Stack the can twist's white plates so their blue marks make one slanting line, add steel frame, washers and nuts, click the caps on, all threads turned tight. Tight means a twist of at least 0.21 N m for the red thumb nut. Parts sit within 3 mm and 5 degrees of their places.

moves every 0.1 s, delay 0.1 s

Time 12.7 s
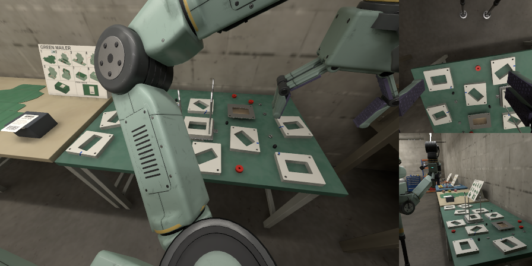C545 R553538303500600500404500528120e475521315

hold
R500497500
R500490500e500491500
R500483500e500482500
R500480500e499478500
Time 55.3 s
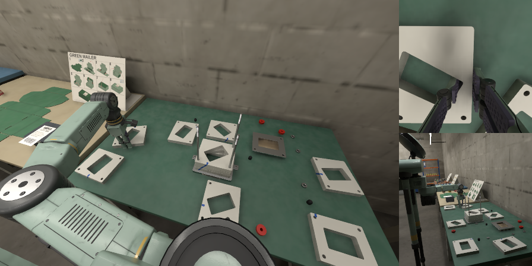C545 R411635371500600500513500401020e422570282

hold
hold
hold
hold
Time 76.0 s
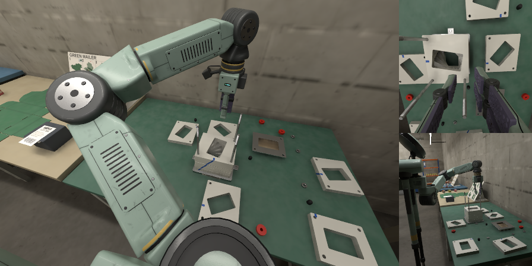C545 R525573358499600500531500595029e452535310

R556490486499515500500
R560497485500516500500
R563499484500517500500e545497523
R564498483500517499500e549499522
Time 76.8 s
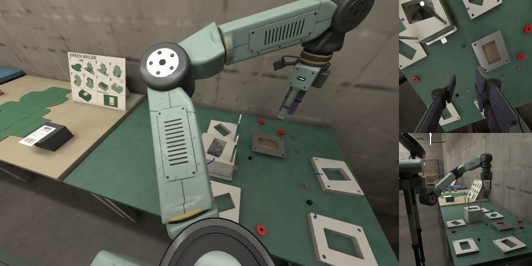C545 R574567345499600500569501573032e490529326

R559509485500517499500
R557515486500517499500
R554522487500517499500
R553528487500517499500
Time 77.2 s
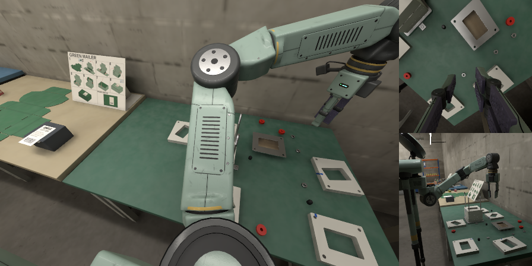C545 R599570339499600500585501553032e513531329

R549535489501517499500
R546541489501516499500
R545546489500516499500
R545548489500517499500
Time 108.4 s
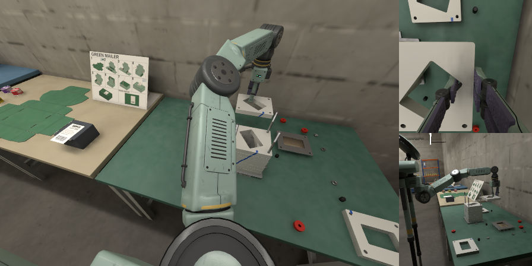C545 R563586403499600501526499596023e509537332

R506455477e498486492
R510464471499501500500e493489494
R507476466e483494496
R500485464e474497497
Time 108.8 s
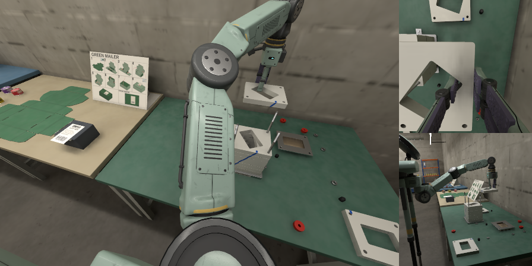C545 R566568393500600501527499596023e507531328

R489493463e464501498
R480497463e457503496
R473500460e453502492
R471501459498501500500e454508492
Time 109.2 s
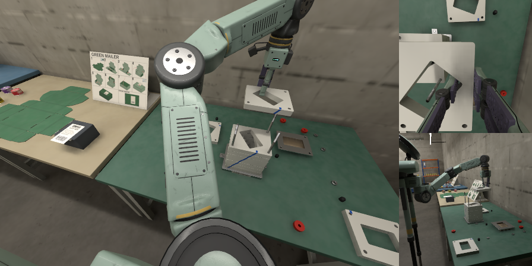C545 R560566377500600502527498596023e492530327

R477503463e463510493
R484507470
R493507483
R498506493
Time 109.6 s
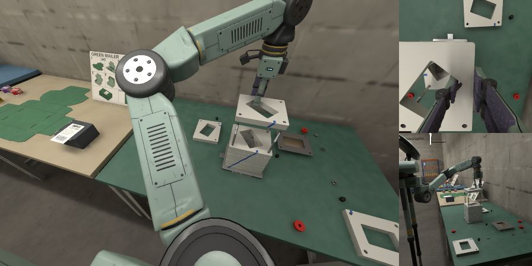C545 R552567363500600502528498596023e476532323

hold
hold
R500500500
hold
hold
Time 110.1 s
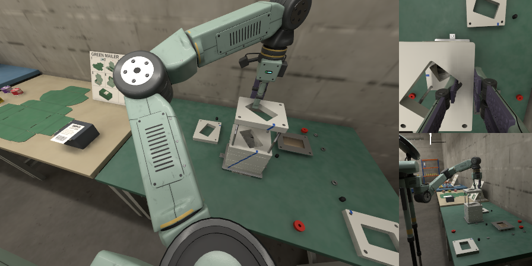C545 R552568362500600501528499596023e474532323

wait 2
R500500500
R500502500499500499500
R500504499
R500505499
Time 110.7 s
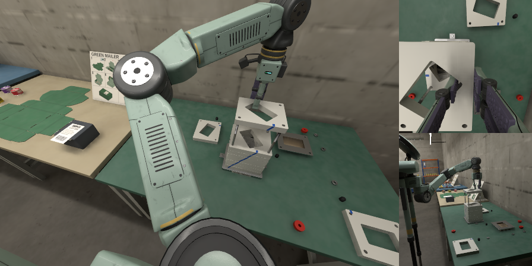C545 R552569362500600501528500596023e474533323

R500505500
R500504500
R500503500
hold
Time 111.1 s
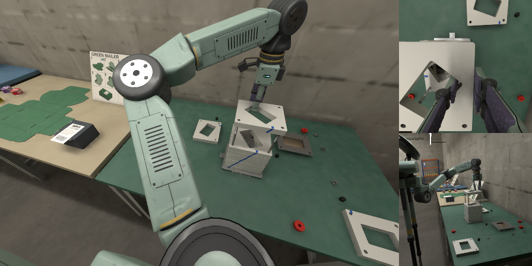C545 R552571362500600500528500596023e473534323

hold
hold
R500504500
R500510500
R499520500
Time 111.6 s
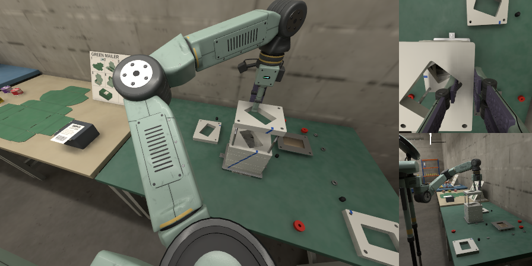C545 R552572362500600500528499596023e473534323

R500529500
R500537500
R500539500
R500534500
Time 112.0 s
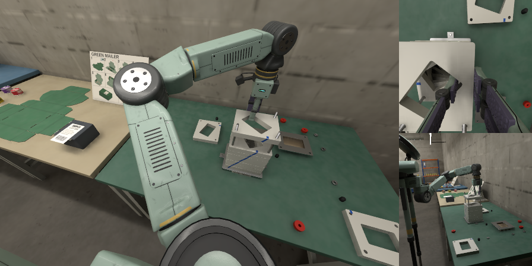C545 R552584362500600500528500596024e471539325

R500525500e496515505
R500515500
R500507500
R500502500
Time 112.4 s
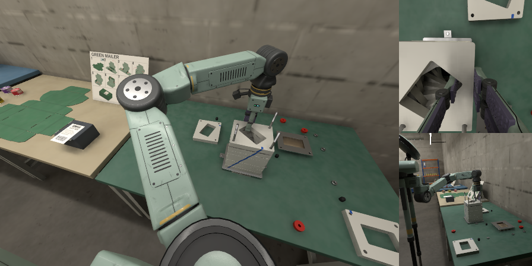C545 R552596362500600500528500596023e469545326

R500501500500500500510
R500501500500500500508
hold
hold
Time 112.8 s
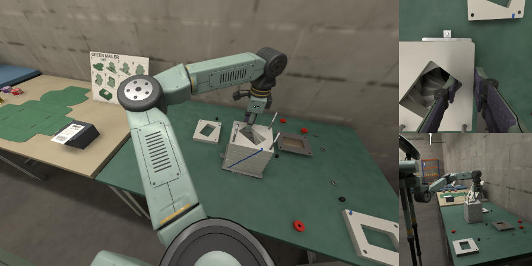C545 R552597362500600501528499596029e469545327

hold
hold
R500495500
R500489500
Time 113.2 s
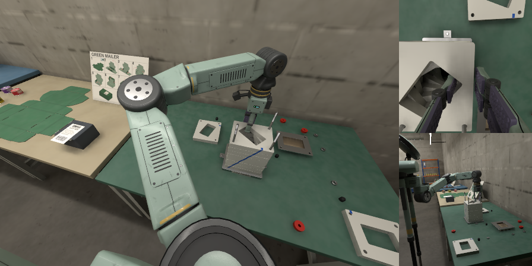C545 R552597362500600500528500596031e469545327

R499479500500503500500
R498472501500507500517
R494470504500518500500
R491472506500529500500
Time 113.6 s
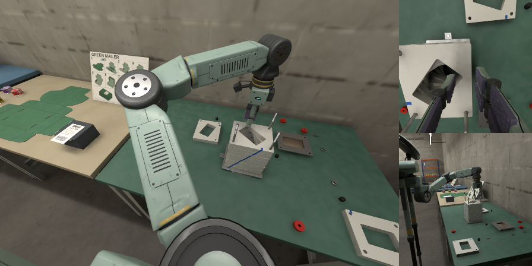C545 R551587363500600500535499594035e470542326

R489474507500535500500
R488475508500539501500
R488477508500540501500
R488480508500540500500
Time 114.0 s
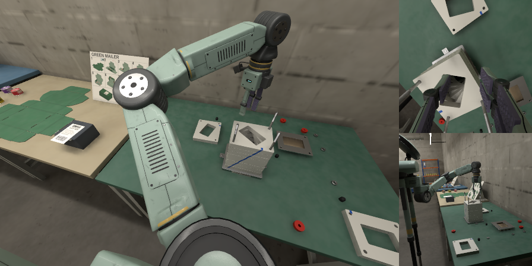C545 R546576366500600500577500563049e470541325

R487485509500541500500
R486492510500540501500e498498498
R486500510500540501500e496500498
R486506510500539500500e492501496
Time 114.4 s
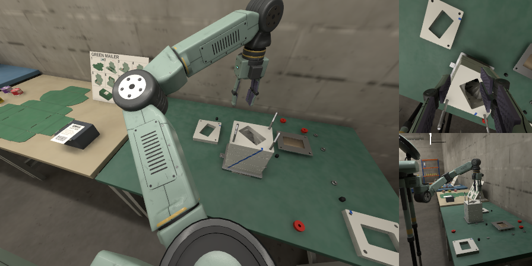C545 R541571370500600500600500509049e469542325

R485513510500540500500e490504496
R484517510501540500500e489510499
R484521510501540500500e488508497
R484522511500540500500e489508497
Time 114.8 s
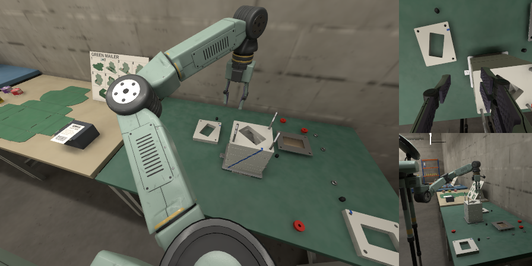C545 R534577374500600500588500452049e465544324

R484522511500540501500e490511498
R484523511500541500500e489507496
R484523511500540500500e490507496
R484521510501539500500
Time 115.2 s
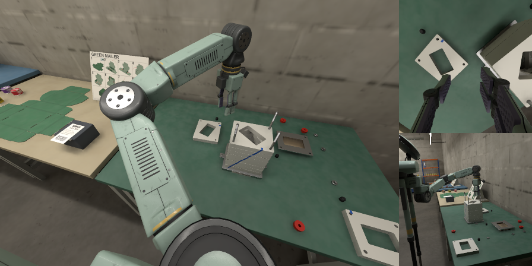C545 R527586378500600499546500411049e461547323

R485523511501540500500e491513499
R484523511500540500500e492506497
R483523511500541500500e492507497
R484522510500540500500
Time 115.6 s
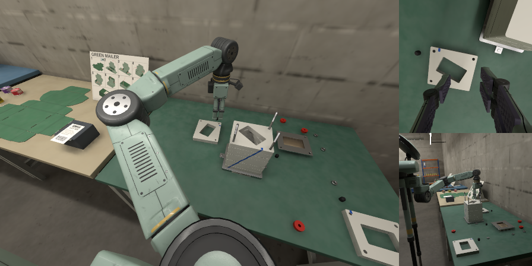C545 R521596383500600500489500401049e457552322

R484522511501540500500
R484522511501540500500
R484523510500540501500
R485523510500540501500
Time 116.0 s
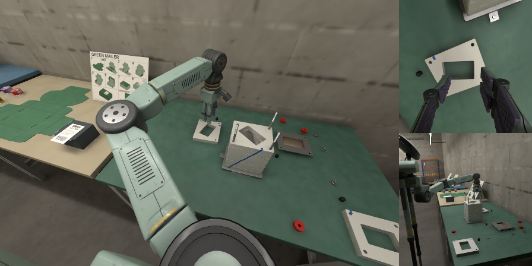C545 R514606388500600500436500423049e454558322

R484523511500541500500
R484522511500539500500
R483522511500540500500
R484522510501539500500
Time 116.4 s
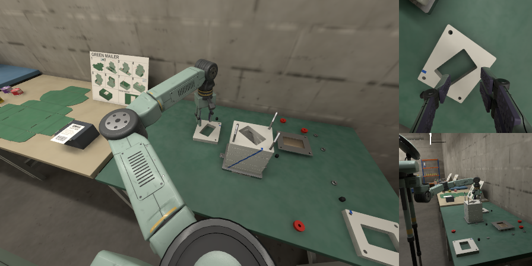C545 R507615392500600500404500471049e452565322

R485524509501536500500
R489524508500529500500
R493521505500519500500
R497515502500509500500
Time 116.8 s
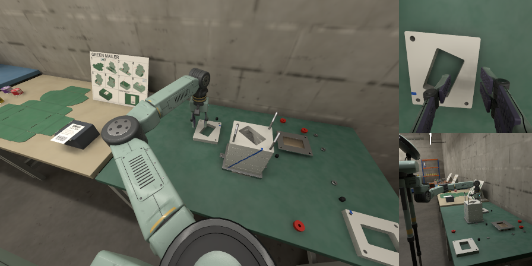C545 R501625396501600499402501519049e451570321

R499507500
hold
hold
hold
R500503500
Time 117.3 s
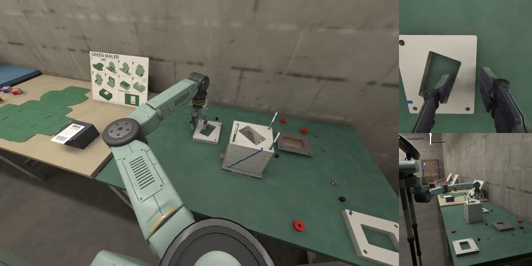C545 R501628396501600500403501523049e451572321

R501507500501500501500
R501513500
R501515500
R500513501
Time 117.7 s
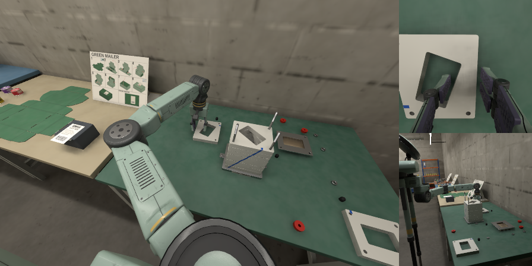C545 R501632396500600500403500523049e450574321

R501509500
R501505500
hold
hold
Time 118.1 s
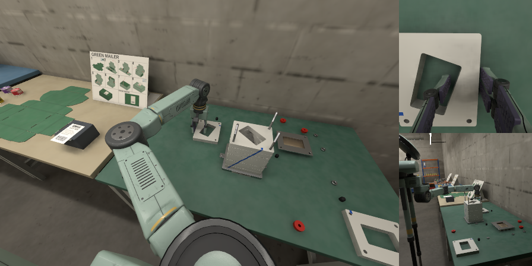C545 R502635396500600500403500523049e451576321

R500500500500500500460
R500500500500500500460
R500501500500500500460
R499501500500500500460
R499501500500500500462
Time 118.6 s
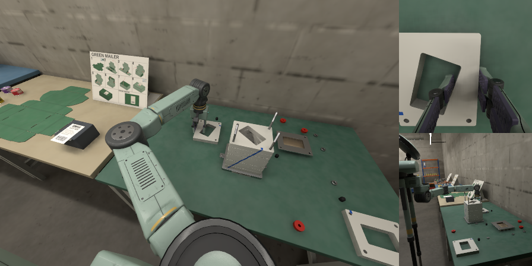C545 R502635396500600501403500523038e451576321

hold
hold
hold
hold
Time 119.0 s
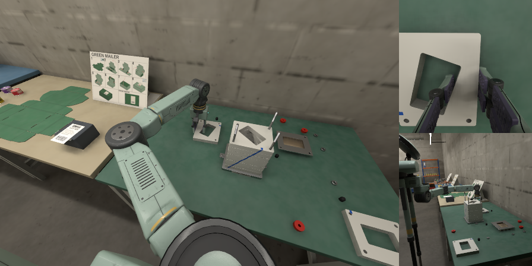C545 R502635396500600501403500523037e451576321

hold
R500496500
R500490500
R501480499500498500500
R502472498500494500500
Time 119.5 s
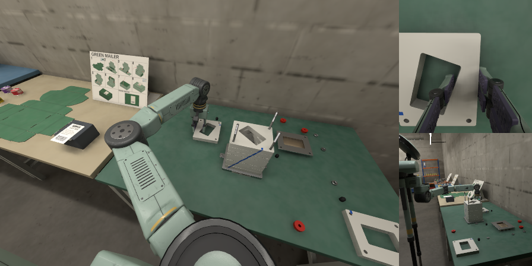C545 R501633396499600500403499522037e451575321

R506470497500484499500
R509472494500474499500
R511473493500466500500
R512475492500464500500e504490502
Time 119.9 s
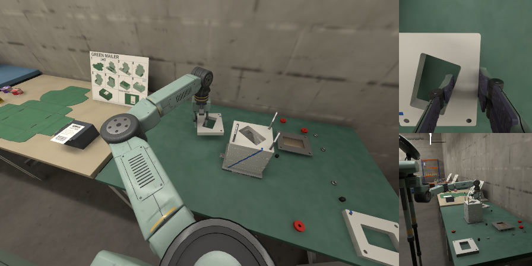C545 R504621394499600501400499494037e451569321

R513476491500463499500
R512476491500462499500
R511476492500462499500
R512475492500462499500
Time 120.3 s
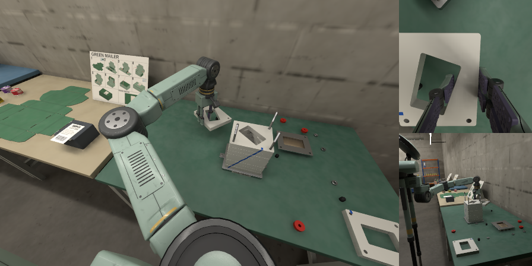C545 R509611391499600500419499442037e452563322

R513475491500461499500
R513475491500461500500
R512476492500462500500
R513476492500461499500
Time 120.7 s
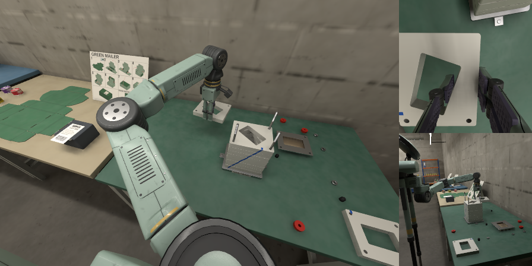C545 R515601387499600499463499407037e455557322

R512476492500462499500
R512475491500462500500
R512475491500462500500
R513475492501461500500
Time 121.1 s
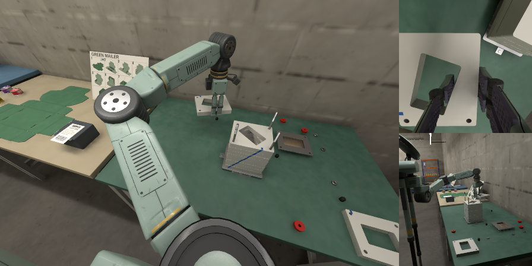C545 R520591383499600498519499402037e457549321

R512476492501462500500
R512476491500462500500
R512476491500461500500
R513476492500461500500
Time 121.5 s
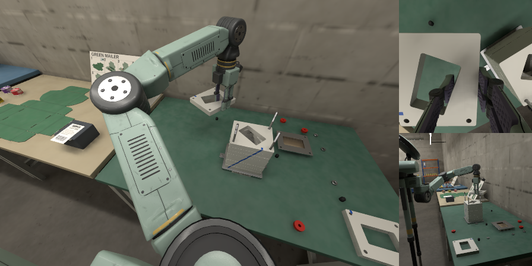C545 R525581380500600498568499427037e461540320

R513476492500462500500
R513477491500462500500e508489499
R514480490501462500500e507493500
R515483489500461500500e507495501
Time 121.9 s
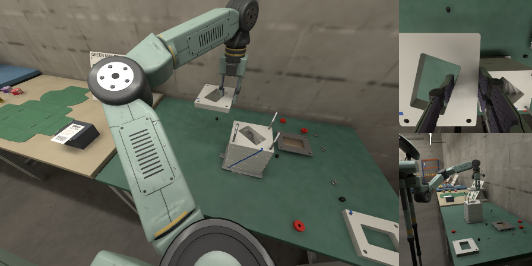C545 R530571376501600499597499475037e465533318

R517486488500461500500e509495502
R518489488500463500500e509493501
R520493486499462501500e509497503
R521495485499462500500e510497504
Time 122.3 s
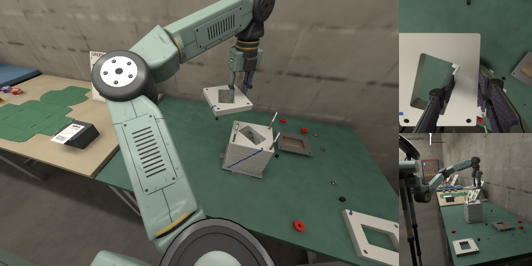C545 R538566371502600500595499531037e468531318

R522498485500462500500e509501505
R523498484500461500500e510499504
R522499484499462500500e510501506
R521500485499465500500e510499505
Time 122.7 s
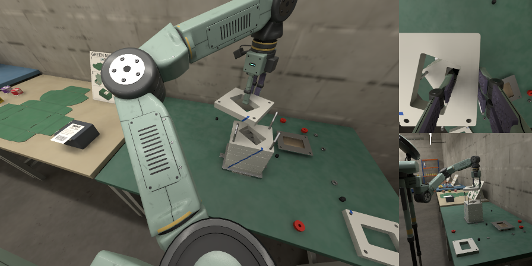C545 R547565364502600500563499578037e471530320

R517503488499471500500e508502505
R512505492500479500500e506507507
R507506496500488500500
R502505499499496500500
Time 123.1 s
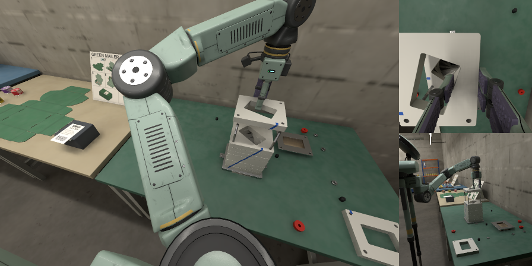C545 R554567360502600501529498596037e474532322

R500503499
hold
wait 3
R500500500
R500502499499500501500
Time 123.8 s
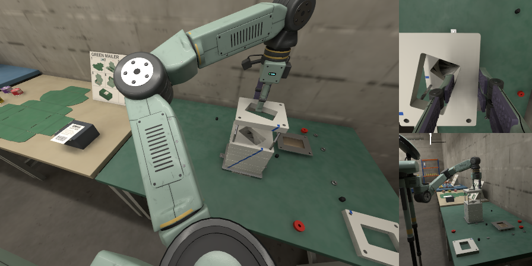C545 R554568360502600500528499596037e474533323

R500504499
R500505499
R500506500
R499505500
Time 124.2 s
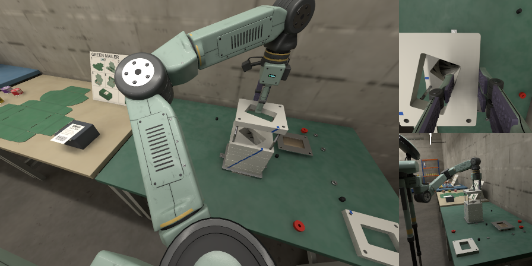C545 R554570359501600500528500596037e474533323

R500503500
hold
hold
hold
hold
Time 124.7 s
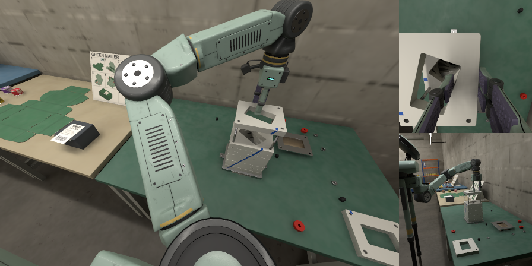C545 R554572360501600500528500596037e474534323

R500503500
R500508500
R500517500
R500524500
R500530500
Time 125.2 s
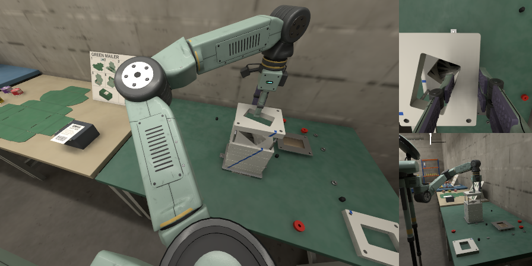C545 R554576360501600500528500596037e473535324

R500531500
R500527500
R500519500e497512504
R500510500
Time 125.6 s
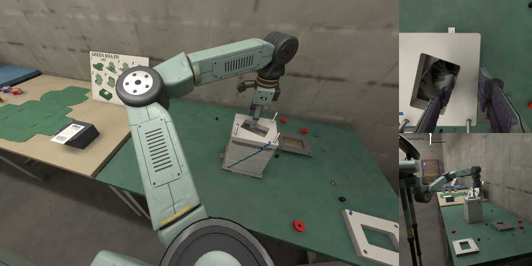C545 R554589360501600500528500596037e471541325

R500505500
hold
R500501499500500500510
R500500499500501500508
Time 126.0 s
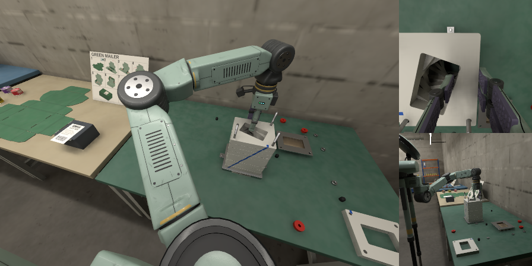C545 R554592360501600500528500596037e470543326

R500500500
hold
hold
hold
